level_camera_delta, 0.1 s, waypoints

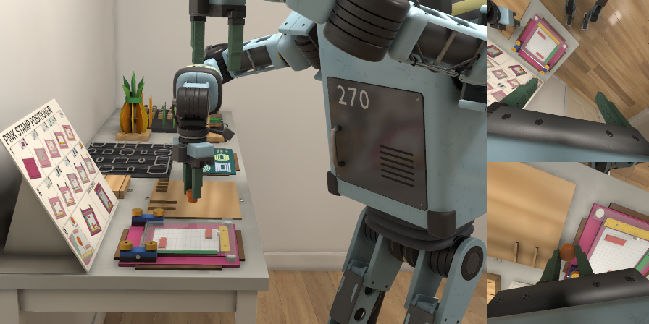R -103 429 1375, 1 100 0, 56 0 -83, 27. L -45 98 1072, 0 100 0, 55 0 -84, 110. Base. Camera 1325, 1 25 97, 100 -4 0

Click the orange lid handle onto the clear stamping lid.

R538493421500424500473 L500499500500500500500 B500500500
